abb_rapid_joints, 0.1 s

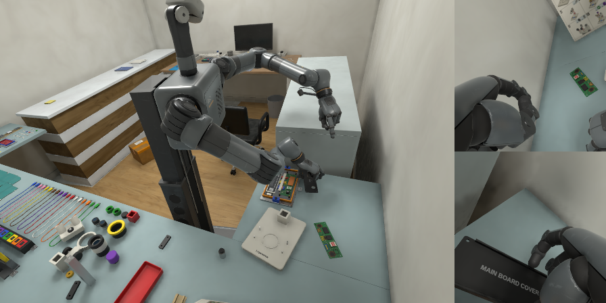R joints 56 12 -98 78 20 -72 112, 507 100 59, -1 0 -100, 99 -14 -1, 30, tips 17 14 109, 27 78 110, 6 44 68, -13 42 61. L joints 55 75 -59 115 96 -45 -22, 564 150 314, 8 -4 -100, -39 92 -7, 0, tips 35 -77 94, 30 -110 121, 6 -40 64, -13 -37 59. Torso joints 792. Base. Camera 386 -788 877, -24 78 -58, 97 20 -12
T_ROB_R: MoveAbsJ [56.4,11.7,-98.2,77.8,19.8,-71.6,112.2], vmax, fine, tool0;
T_ROB_R: g_MoveTo 30.0;
T_ROB_R: Set_thumb [16.7,14.5,109.1];
T_ROB_R: Set_index [26.8,78.4,110.0];
T_ROB_R: Set_middle [5.6,43.7,68.3];
T_ROB_R: Set_ring [-13.3,41.5,60.8];
T_ROB_L: MoveAbsJ [55.3,74.8,-58.8,114.6,96.3,-44.6,-22.4], vmax, fine, tool0;
T_ROB_L: g_MoveTo 0.0;
T_ROB_L: Set_thumb [35.1,-77.3,94.3];
T_ROB_L: Set_index [29.5,-109.9,120.7];
T_ROB_L: Set_middle [5.6,-40.0,64.5];
T_ROB_L: Set_ring [-13.0,-37.4,59.3];
Set_torso [792.1];
Set_base [0.0,0.0,0.0];

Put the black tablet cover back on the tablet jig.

T_ROB_R: MoveAbsJ [54.1,12.0,-98.3,84.5,18.8,-81.1,118.9], vmax, fine, tool0;
T_ROB_R: g_MoveTo 15.5;
T_ROB_R: Set_thumb [18.7,28.4,106.2];
T_ROB_R: Set_index [25.8,64.3,105.5];
T_ROB_R: Set_middle [5.6,44.2,67.5];
T_ROB_R: Set_ring [-13.3,41.5,60.4];
T_ROB_L: Set_thumb [35.2,-77.1,94.1];
T_ROB_L: Set_index [29.5,-110.1,120.6];
T_ROB_L: Set_middle [5.6,-40.0,64.4];
T_ROB_L: Set_ring [-12.8,-37.4,59.6];
